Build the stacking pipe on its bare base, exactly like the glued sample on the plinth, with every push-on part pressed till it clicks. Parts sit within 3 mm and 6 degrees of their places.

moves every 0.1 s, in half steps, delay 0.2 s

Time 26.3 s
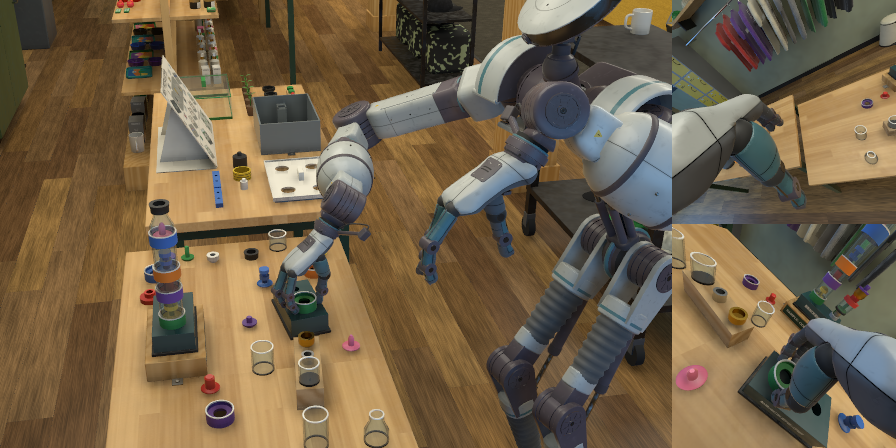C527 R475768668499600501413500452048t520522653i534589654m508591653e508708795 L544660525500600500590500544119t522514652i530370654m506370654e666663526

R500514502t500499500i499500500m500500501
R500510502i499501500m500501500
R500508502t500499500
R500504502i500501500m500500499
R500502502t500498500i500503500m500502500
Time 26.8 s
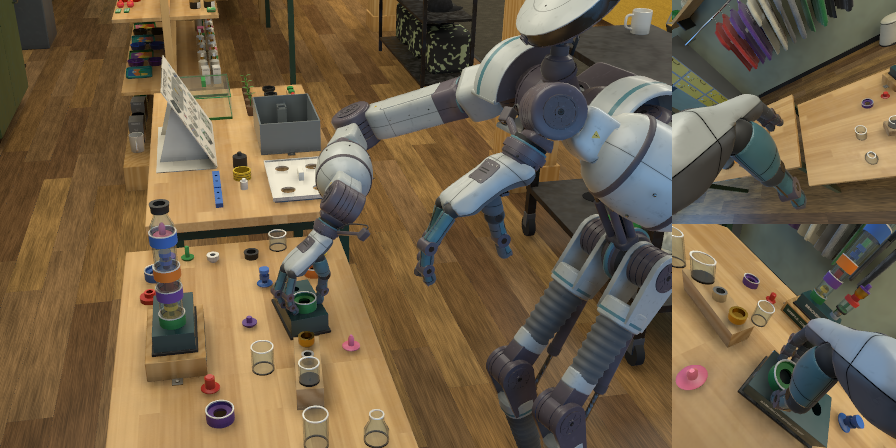C527 R474768668500600501412500452052t520519653i534590654m508593653e508708795 L544661524500600500590500544119t522514652i530370654m506370654e666663526

R500498502t500495500i500510500m500507500
R500490502t501493500i499513500m501511501
R498480502t501496500m501508501
R498466502t501499500i500503500m501503501
R495458507m500499501e493476507
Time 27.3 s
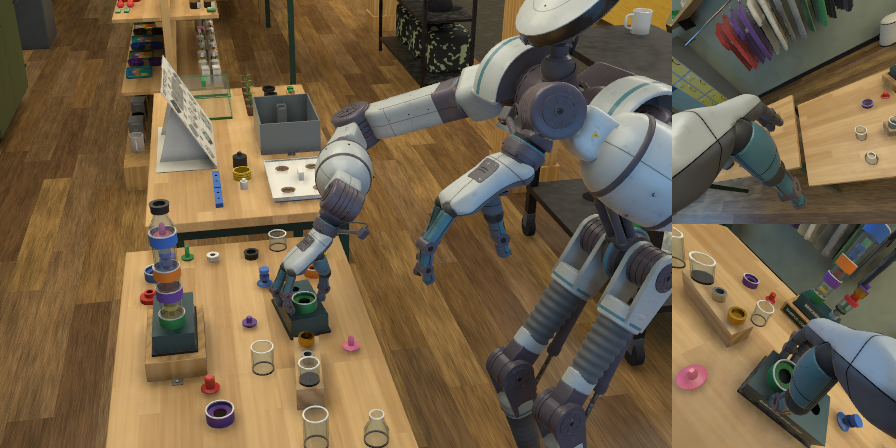C527 R475767668500600502412501452068t521514653i534601654m508602654e508708795 L543660525500600500590500544119t522514652i530370654m506370654e666663526

R482462521500498500500e497468520
R465474539500494500500m500499500e506466536
R449486558500492500500e518464550
R439498571500492500500e524462559
R431506579498490500500e528460560
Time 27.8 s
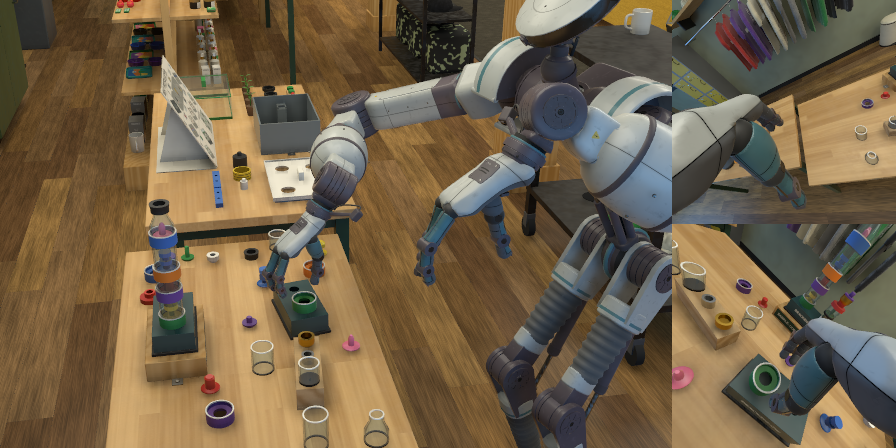C527 R469758674500600502414501449068t521514653i534602654m509602655e507701800 L544660524500600500590500544119t522514652i530370654m506370654e666663526

R426512585498490500500
R424512584500490500500
R426514585500488498500
R426512585498488500500
R426512585498490500500
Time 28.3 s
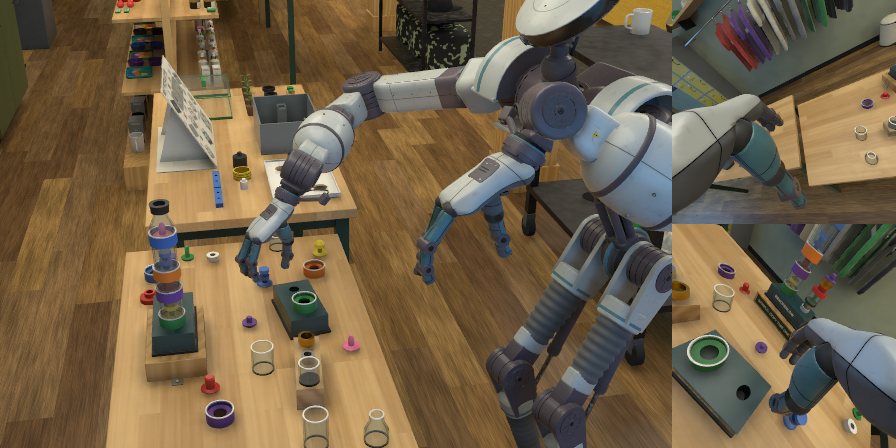C527 R451760695500600502419501441068t521514653i534602654m509602654e514692814 L544660525500600500590500544119t522514652i530370654m506370654e666663526

R428512585500490500500e512472522
R426512585500490500500
R426512585498490500500
R426514585498490500500
R426512585500490502500
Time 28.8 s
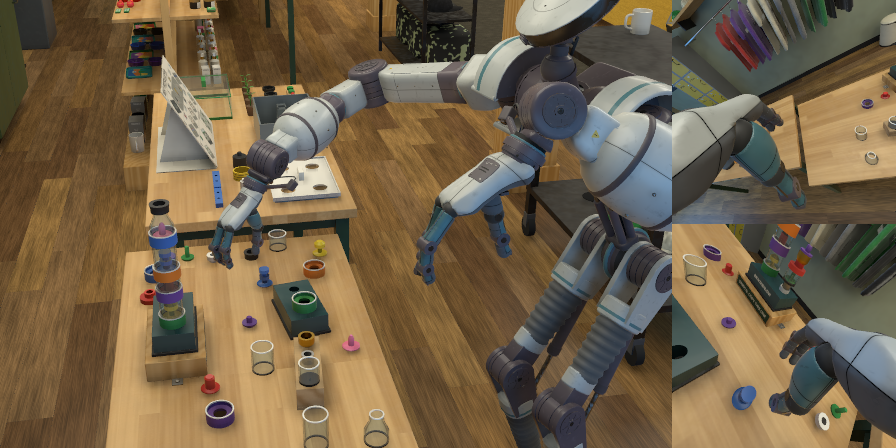C527 R431763718500600501425501433068t521514653i534602654m509602654e519685822 L544660525500600500590500544119t522514652i530370654m506370654e666663526

R429514581500490502500
R437516572500490500500
R447520562500492500500
R460528546500494500500
R472530532502496500500
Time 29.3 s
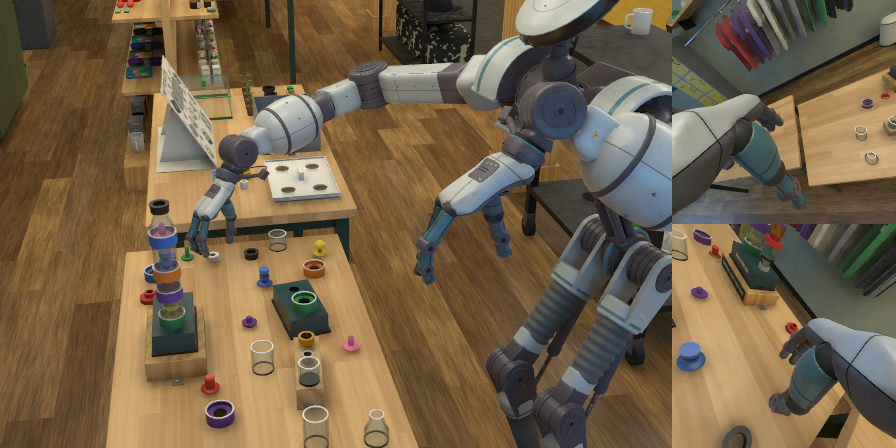C527 R412766739501600500432500427068t521514653i534602654m509602654e519686821 L544660525500600500590500544119t522514652i530370654m506370654e666663526

R485526518e493506491
R495518507e497500495
R500508502500500502500
hold
hold
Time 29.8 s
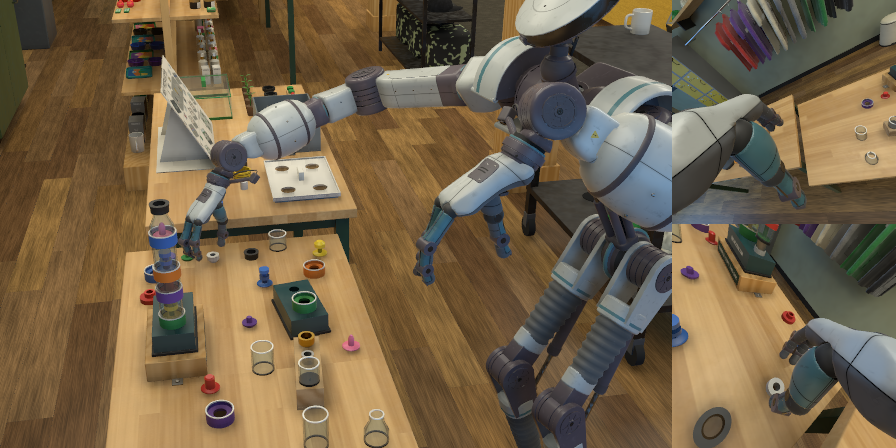C527 R407773745501600500434500425068t521514653i534602654m509602654e517689818 L543660525500600500590500544119t522514652i530370654m506370654e666663526

R500500498
hold
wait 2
R503504505t500504500i500496500m500497500
R506508511t500506500i500495500m500495500
R508514514i500495500
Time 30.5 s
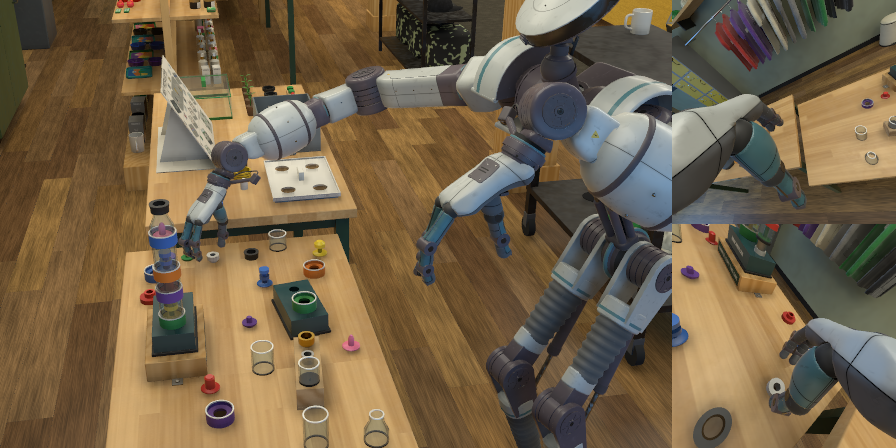C527 R407773745500600500434500425068t521514653i534602654m509602654e517689818 L543660525500600500590500544119t522514652i530370654m506370654e666663526

R506518511t500504500i500495500m500495500
R505522507t500504500i500495500m500495500
R502520502m500495500
R500516500t500503500i500496500m500495500
R498510500t500503500i500496500m500495500
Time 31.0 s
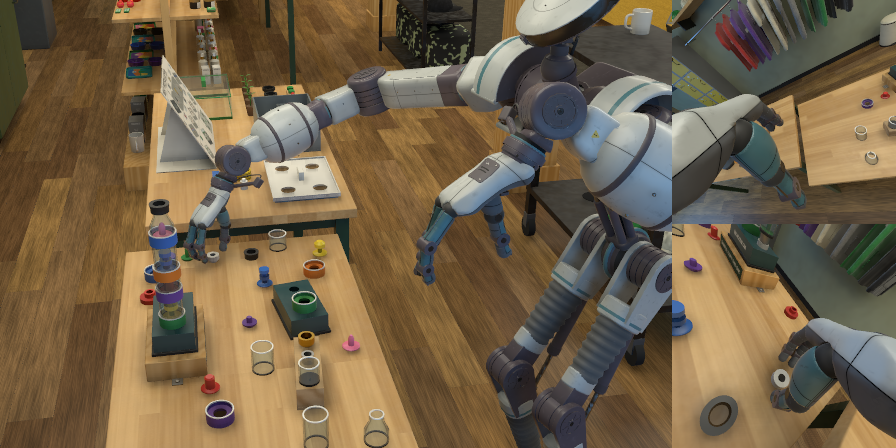C527 R409777748500600500434500425053t521521653i534594654m509594654e518690820 L544660525500600500590500544119t522514652i530370654m506370654e666663526

R500506500t500503500m500495500
Rt500503500i500496500m500495500
Rt500503500m500495500
Rt500503500i500496500m500495500
Rt500503500i500497500m500495500
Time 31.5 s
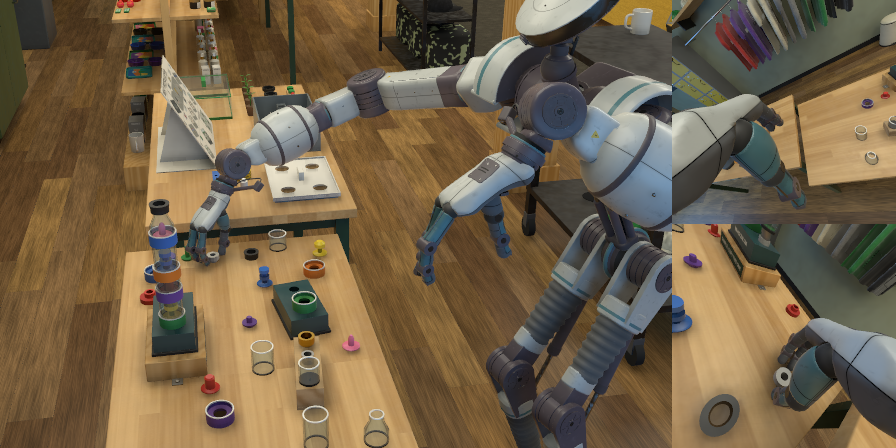C527 R409779748500600500434500425042t522525653i534589654m509586654e518691819 L543660525500600500590500544119t522514652i530370654m506370654e666663526

Rt500503500i500497500m500495500
Rt500504500i500497500m500495500
Ri500497500m500495500
Rt500504500i500497500m500495500
Rt499499501i500497501m500501500
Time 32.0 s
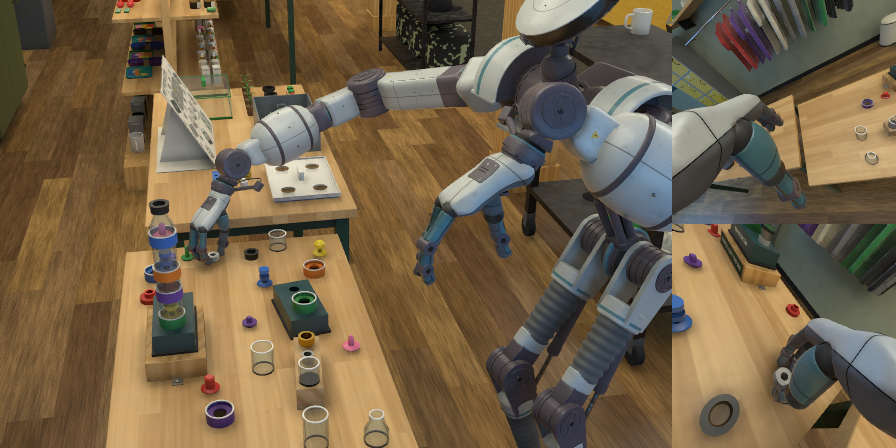C527 R409779748500600500434500425032t522529653i534584654m509579655e518691819 L543660525500600500590500544119t522514652i530370654m506370654e666663526

Ri500497500
Rt500499500i500496500
Ri500495500
hold
Ri500495500
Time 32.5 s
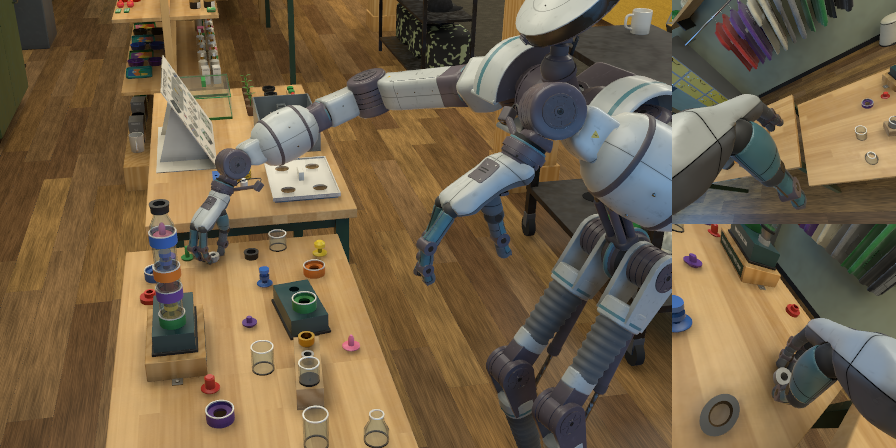C527 R409779748500600500434500425030t521528654i534579654m509579655e518691819 L543660525500600500590500544119t522514652i530370654m506370654e666663526

Rt500503500i500499500m500499500
Rt500507499i499498499m500497499
Rt500509499
Rt501507499
R500498500t501508499i500495499m500497499
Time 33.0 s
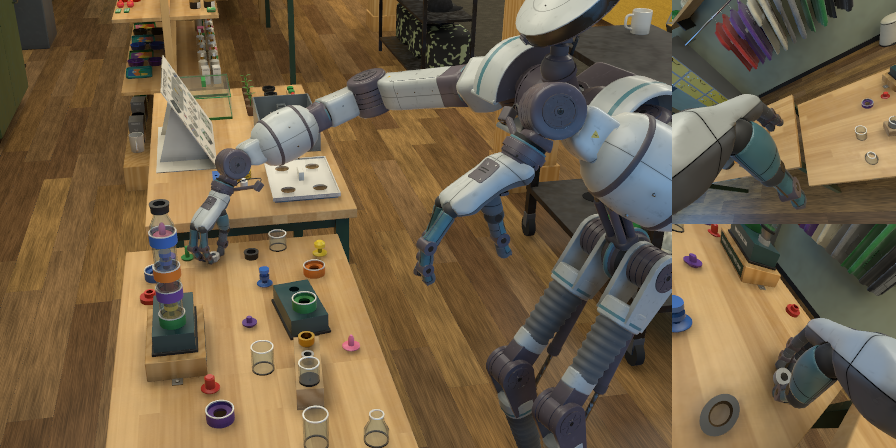C527 R409779748500600500434500425027t521530653i534576655m509578654e518691819 L543660525500600500590500544119t522514652i530370654m506370654e666663526

R500492500t501509498i500494498m500496498
R502482498
R510470490m500496499
R520462477500502500500i499495499
R537458462500508500500
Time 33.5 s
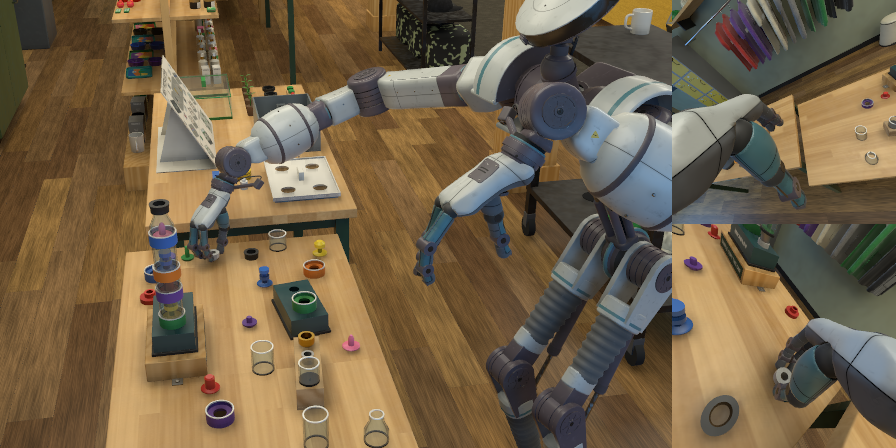C527 R409777748500600500434500425025t521531653i534576654m509577654e518690820 L543660525500600500590500544119t522514652i530370654m506370654e666663526

R552458446500510500500
R566462434500510500500t502510498i498494498m500495498
R571468429500512498500t502512498i498493498e509476516
R574470426500512498500
R572468425498512500500
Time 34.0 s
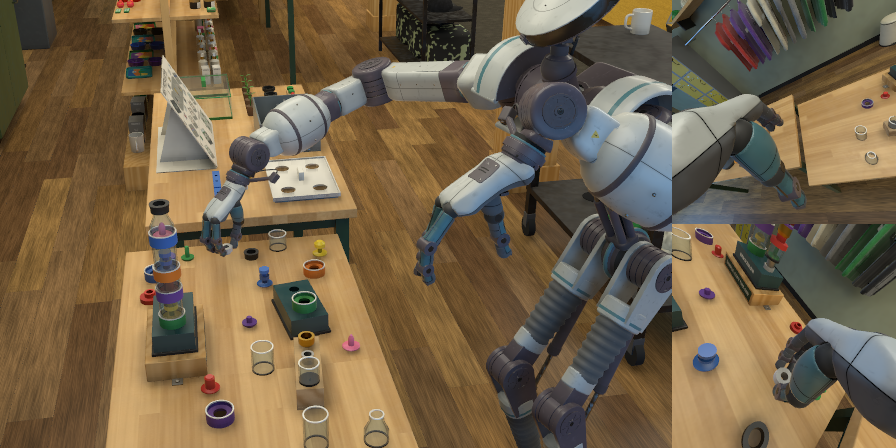C527 R422766734500600500428500430025t521531653i534576655m509577654e522685825 L544660525500600500590500544119t522514652i530370654m506370654e666663526

R574470424498514500500
R574468424500514500500
R574470424500512498500
R574470426500512498500
R574470426500512498500e481508480
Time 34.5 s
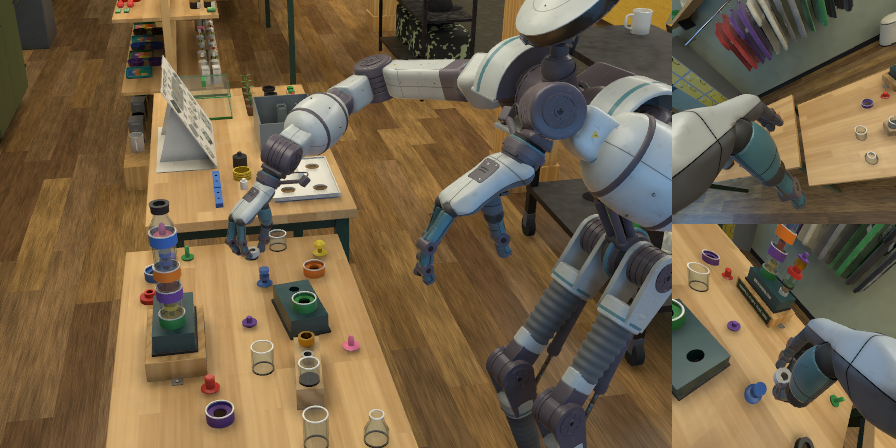C527 R442758714499600500420500440025t521531653i533576655m509577654e522683826 L544660525500600500590500544119t522514652i530370654m506370654e666663526

R572472427500512500500
R565478432500512500500
R557488443500510500500
R544500455500508498500
R532512467
